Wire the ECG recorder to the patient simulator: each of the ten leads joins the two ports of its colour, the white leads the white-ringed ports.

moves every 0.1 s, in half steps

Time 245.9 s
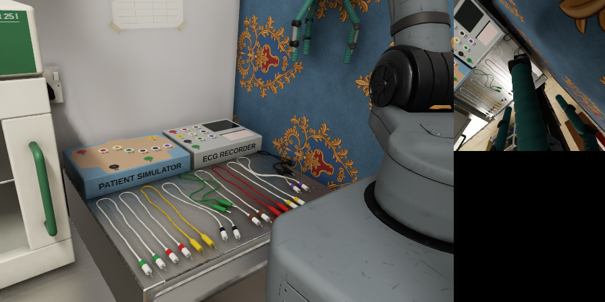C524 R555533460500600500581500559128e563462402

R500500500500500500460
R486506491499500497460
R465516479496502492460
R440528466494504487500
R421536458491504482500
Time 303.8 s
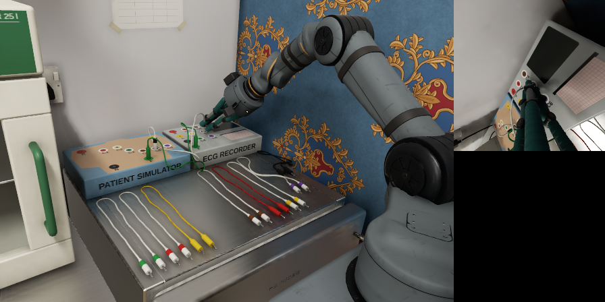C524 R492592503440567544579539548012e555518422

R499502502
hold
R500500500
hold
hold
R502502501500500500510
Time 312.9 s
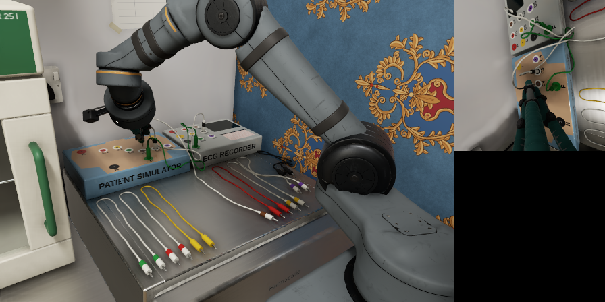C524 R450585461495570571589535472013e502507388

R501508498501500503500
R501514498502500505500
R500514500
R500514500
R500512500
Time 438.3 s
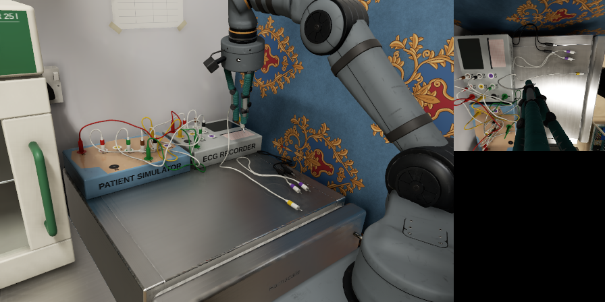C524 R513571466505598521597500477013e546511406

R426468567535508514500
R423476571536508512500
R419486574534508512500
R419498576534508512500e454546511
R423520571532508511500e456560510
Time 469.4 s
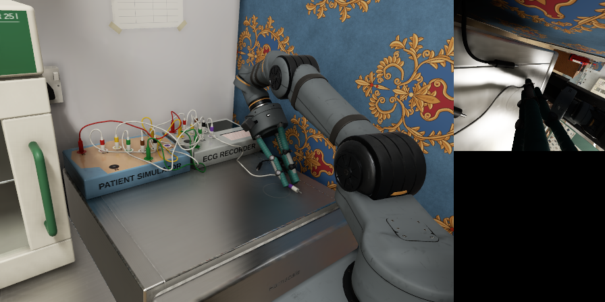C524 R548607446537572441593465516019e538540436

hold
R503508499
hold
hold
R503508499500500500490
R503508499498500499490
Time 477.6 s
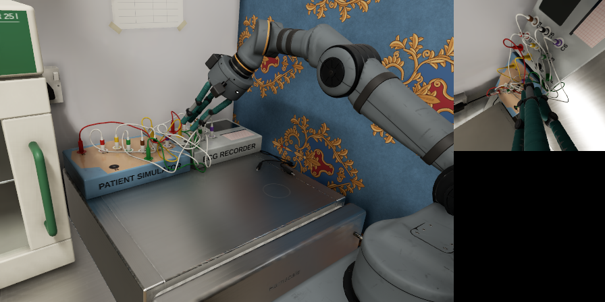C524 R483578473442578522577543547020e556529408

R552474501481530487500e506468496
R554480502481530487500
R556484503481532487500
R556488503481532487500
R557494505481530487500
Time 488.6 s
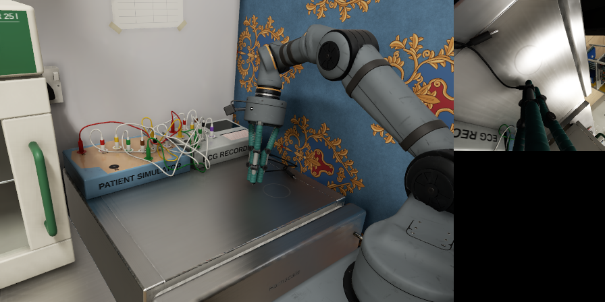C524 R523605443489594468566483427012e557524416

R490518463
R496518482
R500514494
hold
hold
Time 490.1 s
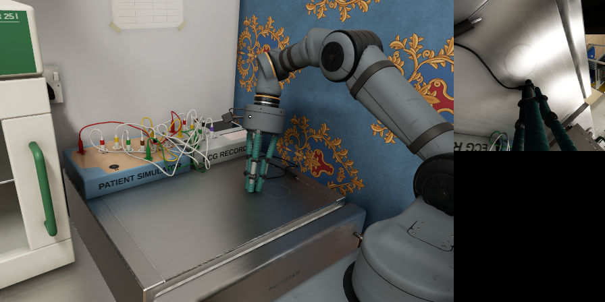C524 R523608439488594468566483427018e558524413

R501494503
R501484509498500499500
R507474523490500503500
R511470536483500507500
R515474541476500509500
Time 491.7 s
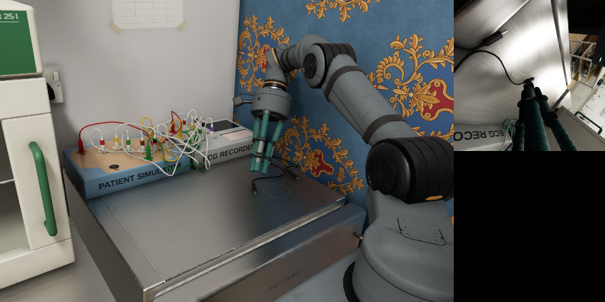C524 R526601449482582446570472434019e554532433

R494514487491474501500
R496514488491472501500
R495514490491470501500
R497514490492472499500
R497518490494480500500
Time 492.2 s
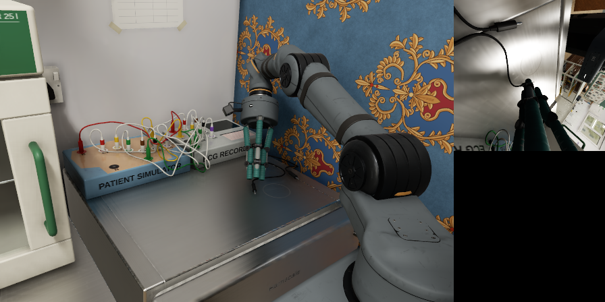C524 R525604446497578437584468457019e542539436

R497520490496486501500
R500518494
R498514499
R500508500
R500508500
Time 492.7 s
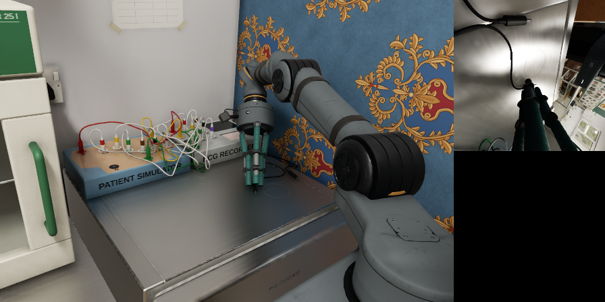C524 R525608445500576435587468462019e540542437

hold
hold
hold
hold
R500508500500500500490
R500508500500500500490
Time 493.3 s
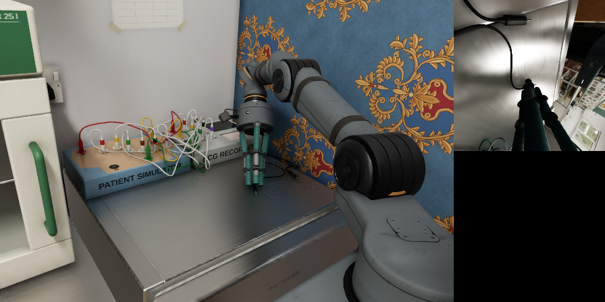C524 R525608445500577436587468462019e540541437

R500508500500500500490
R498508499500500500483
hold
hold
hold
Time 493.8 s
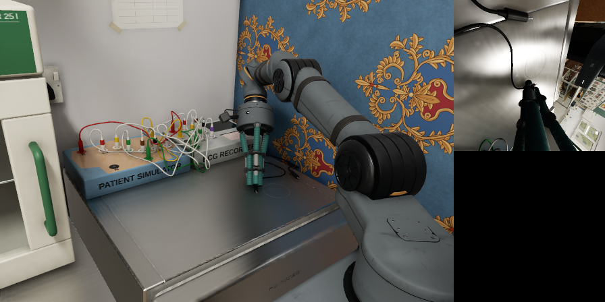C524 R525608445500577436587468462012e540541437

hold
R498502499501500498500
R494488504509500499500
R489470509519500500500
R482452515530502500500e515440463
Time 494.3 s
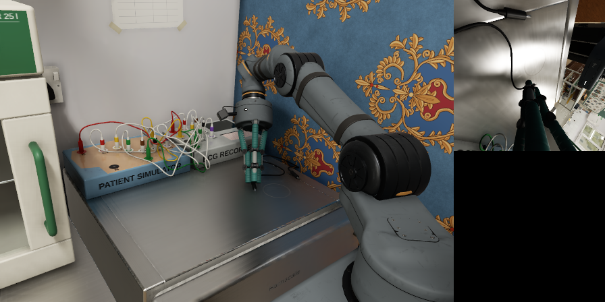C524 R523605446501581441587470461012e541536434

R476442519534502499500e511438455
R469440523534502499500e504444453
R463440527534502499500e496452456
R460440529535502502500e495458460
R460440531536500500500
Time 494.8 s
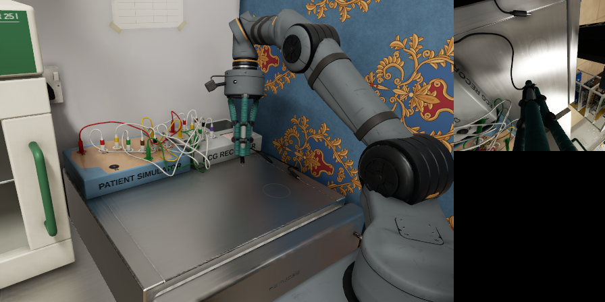C524 R515589452501596471586485451012e541521422

R457442534536500500500
R454446535534502499500
R452448536536502500500
R450452535536500500500
R446454539536500500500
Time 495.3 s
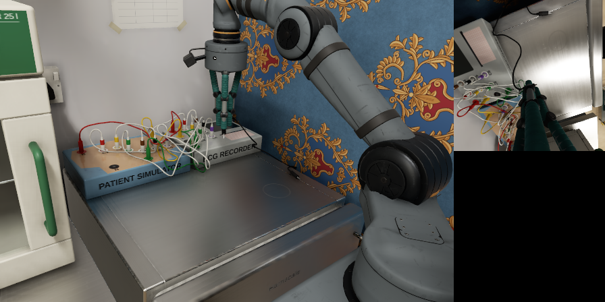C524 R502574462501600505585501448012e535515413

R445460542537502498500
R441468543539502499500e461510478
R438480544538500500500e464522481
R441502543536500500500
R446524540536500500500
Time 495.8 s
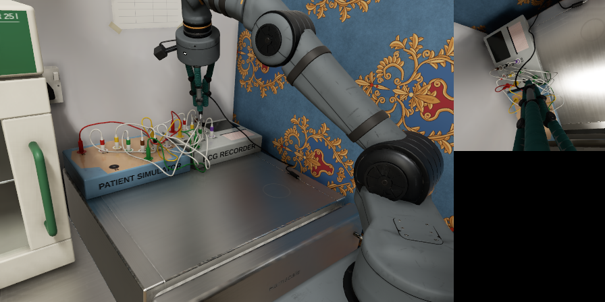C524 R486567474503592538585518450012e524518408

R457544532538500500500
R473556522538502500500
R487554514538502500500
R493548508536500500500
R497540503532500498500
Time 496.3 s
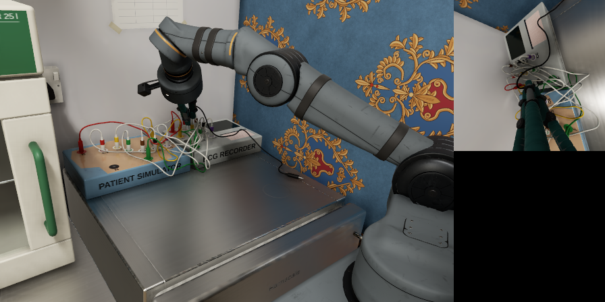C524 R479580480505573568584534458012e524534398

R499530502526500498500
R499524502513500500500
R502516501
R502510501500500500500
hold
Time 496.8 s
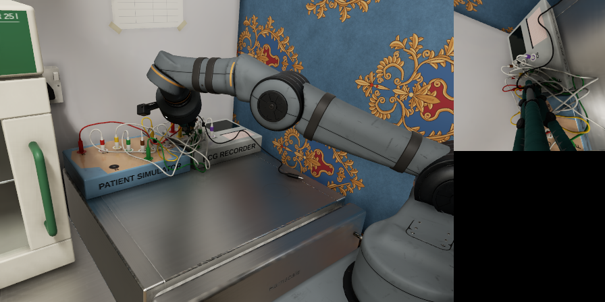C524 R479585480505565576584538462012e525541394

hold
R500502500
hold
hold
hold
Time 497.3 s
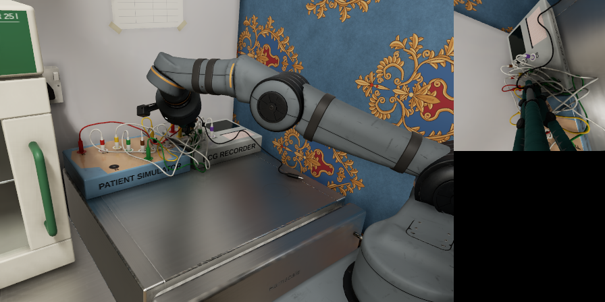C524 R479586480505565576584538462012e525541394

R500508500501500503500
R498514499504500508500
R498516499
R500514500
R499512502
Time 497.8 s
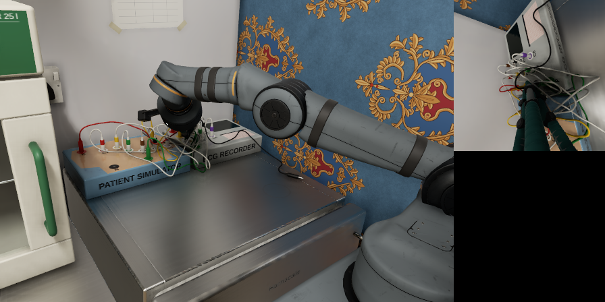C524 R478589480503563578583542463012e527544393

R500512500
R501510498e503512499
hold
hold
hold
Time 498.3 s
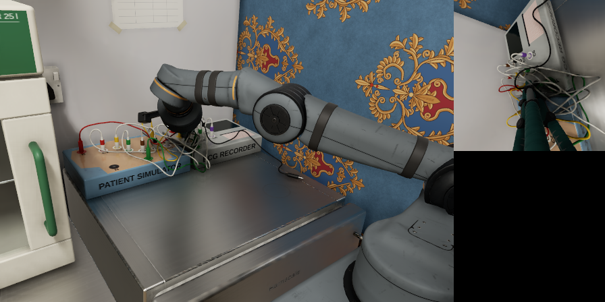C524 R478590480502563578583543463012e527546393

R501516498
R501526498
R499530497
R499530497
R500530500
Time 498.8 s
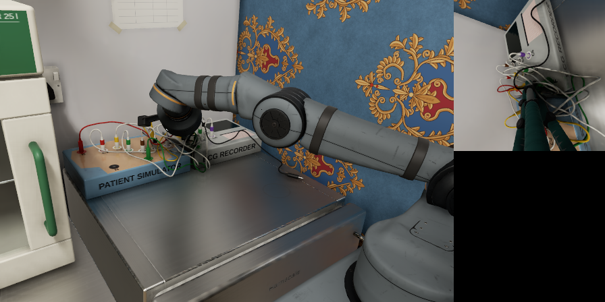C524 R478591480503561579583543464012e526548392

R502530501
R501530503
R499528504
R499518502
R500506500
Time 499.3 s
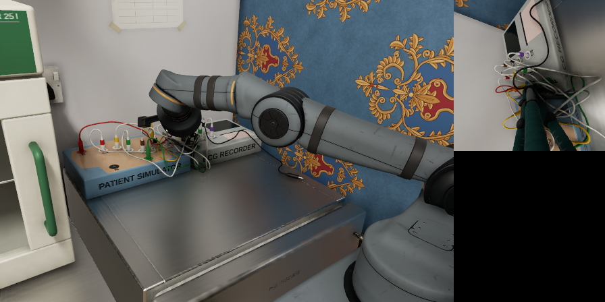C524 R478592480503563578583542463012e526548393

R501500498
hold
hold
R501500498499500502510
R501500498499500502507
hold
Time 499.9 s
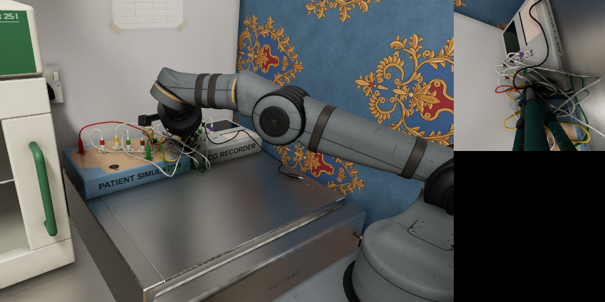C524 R478592480502563577583542463016e527547393

hold
R501496496498500499500
R501482484497498497500
R503468473491494495500
R509462469484486490500
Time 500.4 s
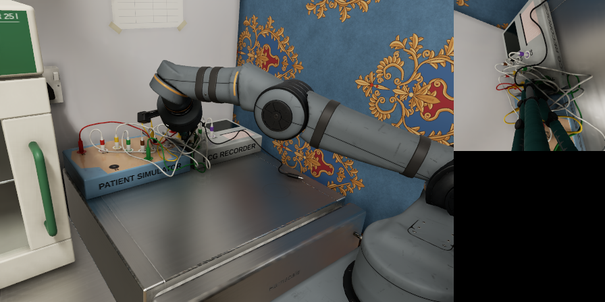C524 R478588476502566575584539463020e528543391

R517460468477482486500
R526460467474480485500
R536464468472480484500
R548470472472480484500
R553476476474480485500
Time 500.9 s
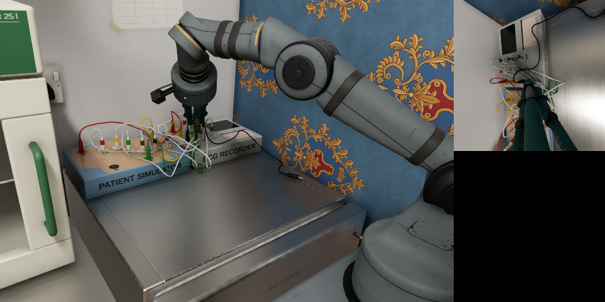C524 R487578468499581558595519474020e535525392

R557484482474480485500
R561492487472480484500
R565498491472480484500
R566502493474480483500
R565506497474480483500
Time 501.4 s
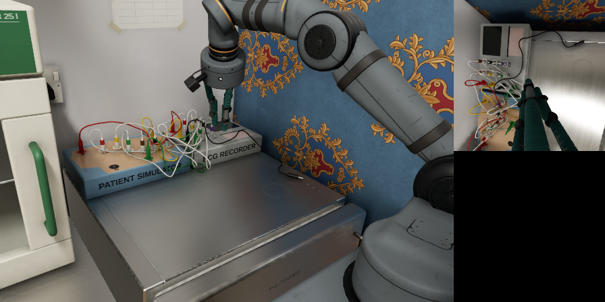C524 R504576464503593536600500491019e544515398

R562510498474480485500
R563516501472480484500
R563518501474480483500e503502539
R563520503474478483500e504508537
R563522503474478483500e498508542
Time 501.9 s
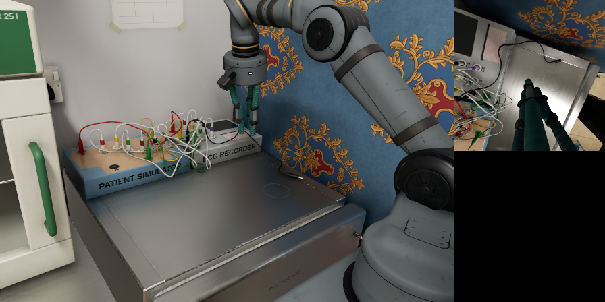C524 R521580464512598514598486513019e547514407

R560524504474480483500e494508540
R556528503474480483500e493516538
R554530502474480483500
R550532502474480483500
R540530501474480483500
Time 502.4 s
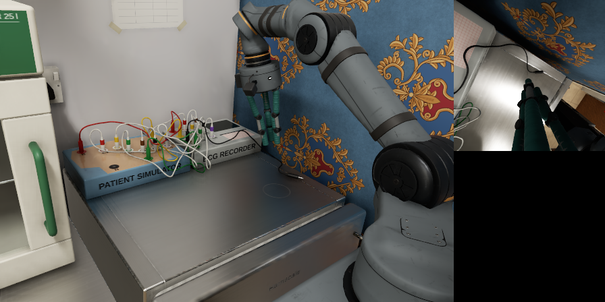C524 R537587464526596493590478537019e545518418

R532528500474478483500
R524526498474478483500
R518522498479482486500
R510518497486488491500
R507512498494494494500
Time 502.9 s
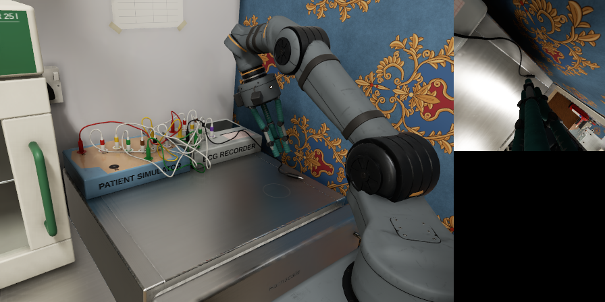C524 R543594464540589479579477556019e538525426

hold
R500502500
hold
hold
hold
R510516495495500490500
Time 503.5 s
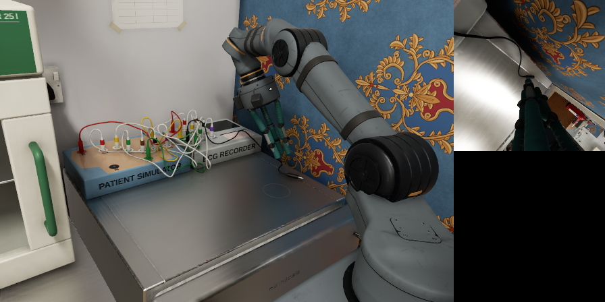C524 R543595464542588479579477557019e537525427

R520530490490500480500
R522540491486498474500
R522540491486498472500
R518536491489500477500
R513532494493500485500
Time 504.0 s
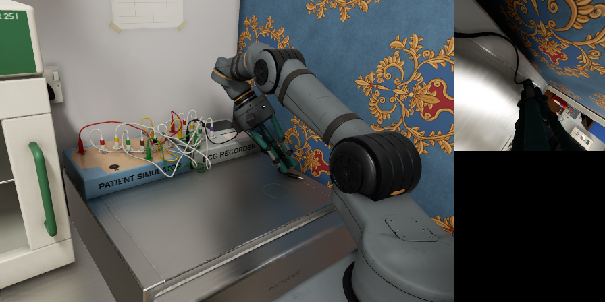C524 R549605461559574469572467561019e528537432

R508524496
R504516499
R503508499500500500500
hold
hold
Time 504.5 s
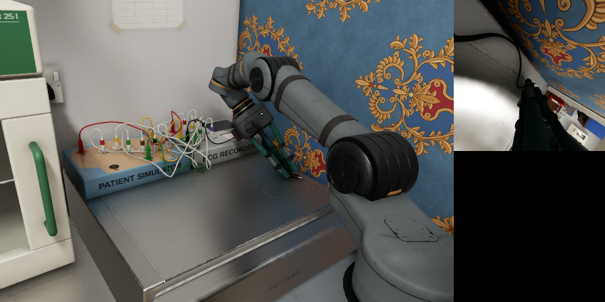C524 R549608461562572469571465561019e527540432

R502508501500500500490
R502508501500500500490
R502508501498500499490
R502506501500500500483
hold
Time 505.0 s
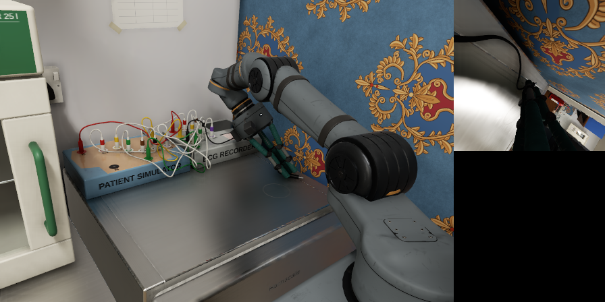C524 R549608460562572469571465561013e527540432

hold
hold
hold
R497494501501498504500
R487474500502496513500
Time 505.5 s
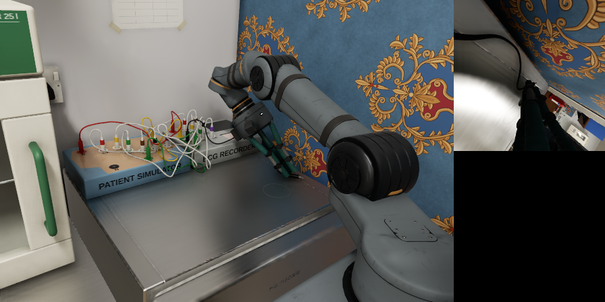C524 R548607461561573470571467562012e527539432

R466450495504494525500
R443434487506494532500e519432469
R425428485507492534500e516436461
R417434484507492536500
R411440482505492535500
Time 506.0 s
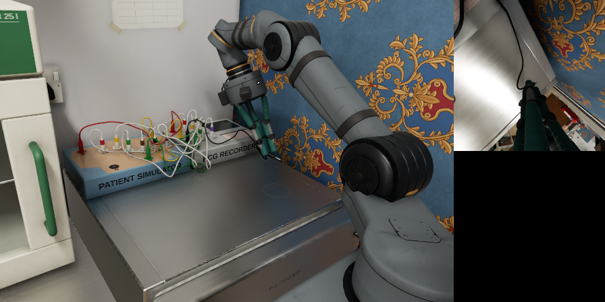C524 R530589457537590479574485566012e532522423

R407442481505492535500
R401446481507492536500
R401450481507492536500
R401454481507492536500e502484477
R396456481508492537500e501490479
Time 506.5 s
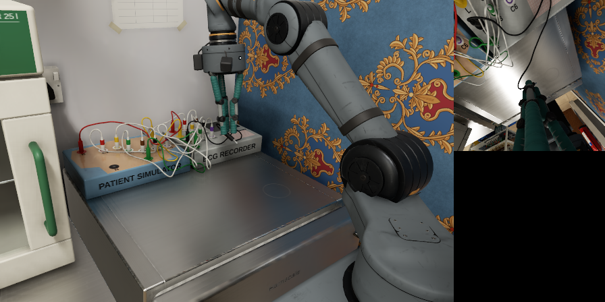C524 R503575452507599488570504572012e531513415

R397462479507492536500
R395466479507492536500
R393472480508492537500
R389476478508492539500
R389484478508492539500e500520487
